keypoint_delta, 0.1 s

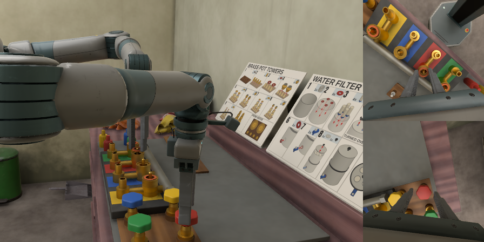R 25 362 647, 0 100 0, -12 0 -99, 69. L -129 352 1021, 0 100 0, -91 0 42, 33. Base. Camera 1277, 1 25 97, 100 -4 0

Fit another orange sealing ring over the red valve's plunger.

R500516500500501500500501500 L500510500504500498496500502 B500500500
